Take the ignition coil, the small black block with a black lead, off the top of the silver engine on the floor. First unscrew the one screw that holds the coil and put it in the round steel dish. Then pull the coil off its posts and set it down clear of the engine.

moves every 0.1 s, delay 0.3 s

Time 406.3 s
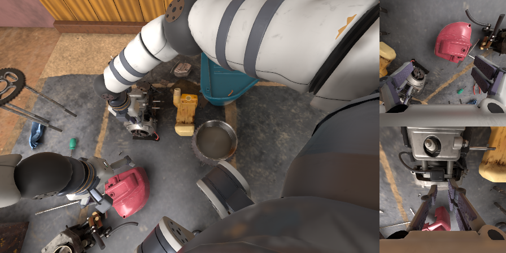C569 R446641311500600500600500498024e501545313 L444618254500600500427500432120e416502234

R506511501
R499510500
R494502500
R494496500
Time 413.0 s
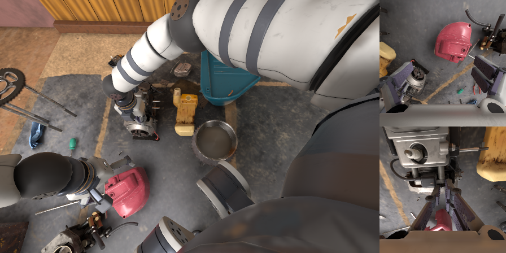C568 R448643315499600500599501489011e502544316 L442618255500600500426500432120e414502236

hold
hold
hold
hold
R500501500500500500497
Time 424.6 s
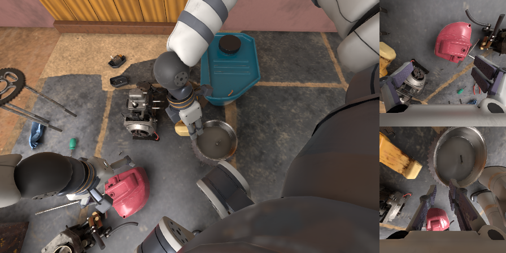C568 R496612295518597485549478416028e530516335 L442618255500600500426500432120e414502236

R447509523506516505500e474512490
R448509523506516505500e475514489
R447509524506515505500e472514486
R448509524506515505500e473514484
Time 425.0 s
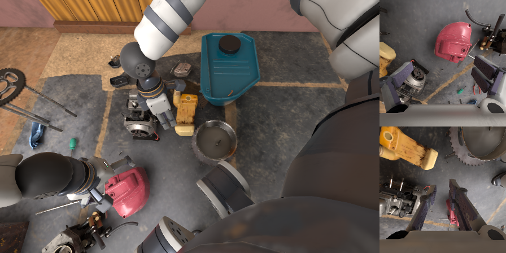C569 R475616305510599490529487405028e521520331 L444619254500600500427500432120e417503234

R449509523506515505500e470517481
R453511521506515504500e473520479
R465515516505511504500e478519481
R478521510503506503500e485521484
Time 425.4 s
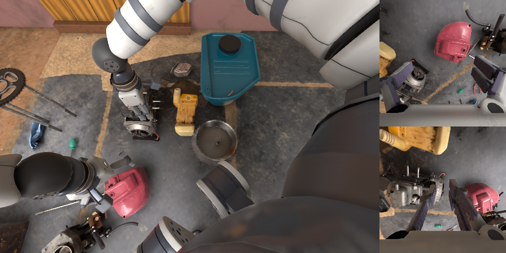C569 R457619313504600494511494401028e509527324 L444618254500600500427500432120e416502234

R488526505
R495528502502501501500
R499526501
R500523501
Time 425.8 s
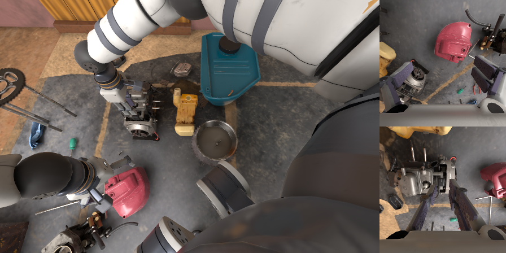C568 R442625320501600498497498400028e500535318 L442618255500600500426500432120e414502236

R500514501
hold
hold
R500500500
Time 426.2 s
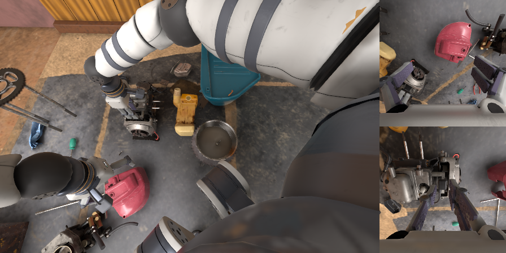C568 R442635321500600500497500400028e498542314 L442618255500600500426500432120e414502236

hold
R500501500
R500503499
R500505498
R500506499
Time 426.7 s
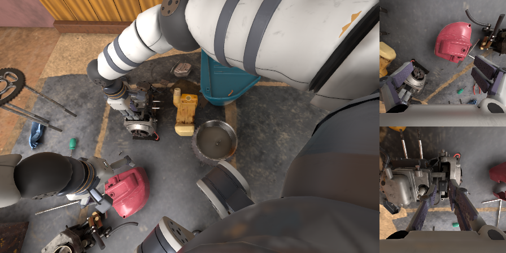C568 R442636321500600500497500400028e498542314 L442618255500600500426500432120e414502236

R500506500
R500506500
R500506500
R500506500
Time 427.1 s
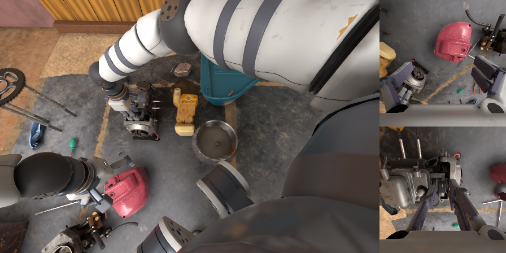C568 R442638320500600500497500400028e498543313 L442618255500600500426500432120e414502236

R500505500
hold
hold
hold
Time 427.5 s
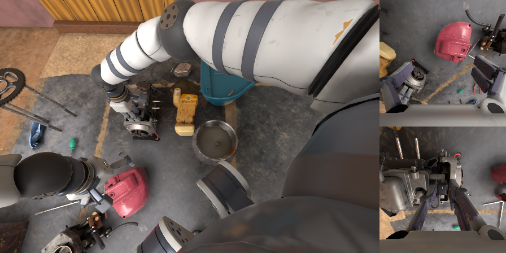C568 R442640320500600500497500400028e497545312 L442618255500600500426500432120e414502236

R500500500500500500472
hold
hold
hold
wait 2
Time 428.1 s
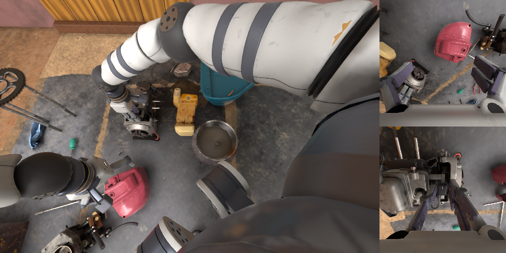C568 R442640320500600500497500400024e497545312 L442618255500600500426500432120e414502236

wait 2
R500500498
R500500497
R500500496
R500500495
hold
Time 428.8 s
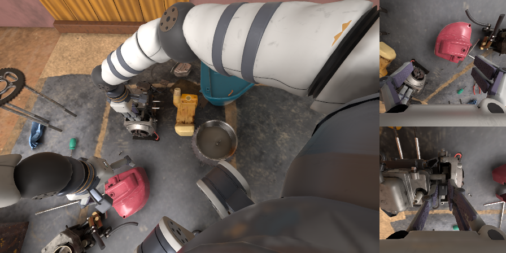C568 R442640321500600500497500400021e497545312 L442618255500600500426500432120e414502236

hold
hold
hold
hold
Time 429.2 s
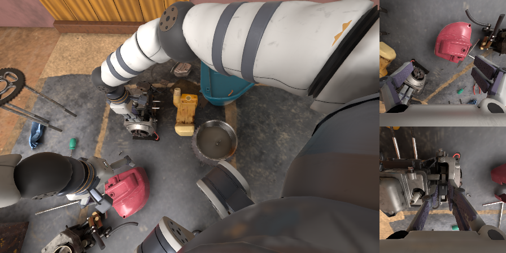C568 R442640319500600500497500400021e497545312 L442618255500600500426500432120e414502236

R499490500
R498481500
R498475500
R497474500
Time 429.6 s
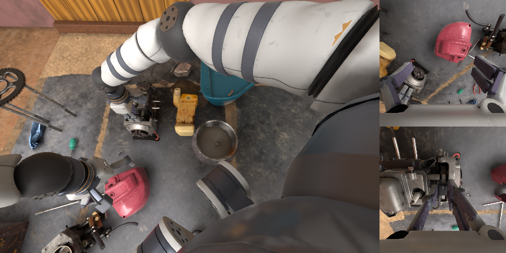C568 R442639319500600500497500400021e497544312 L442618255500600500426500432120e414502236

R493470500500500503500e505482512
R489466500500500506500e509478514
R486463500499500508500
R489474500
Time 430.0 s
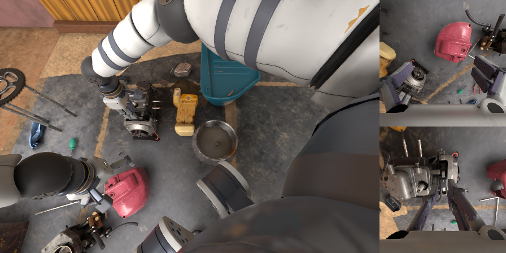C568 R440629319498600501497500400005e499536316 L442618255500600500426500432120e414502236

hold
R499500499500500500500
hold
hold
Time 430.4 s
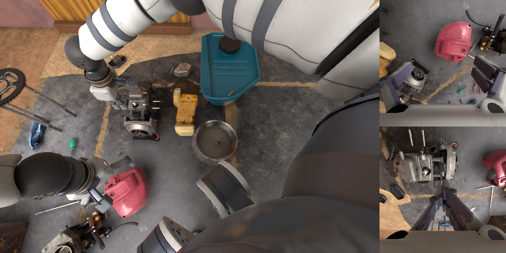C569 R438619318491600500497500400000e503530319 L444618254500600500427500432120e416502234

R505509500500498498529
R509518501500497496500
R513525501500496494500
R513527502500495494500
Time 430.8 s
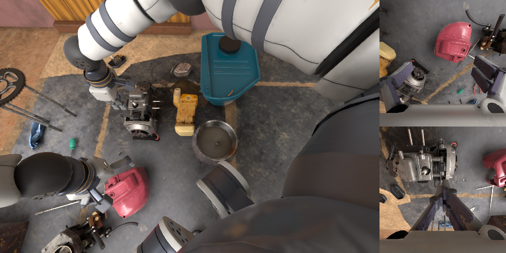C568 R437621319493600500498500400000e500530319 L442618255500600500426500432120e414502236

R510525501500496496500
R506521501500498498500
R502517500
R500515500
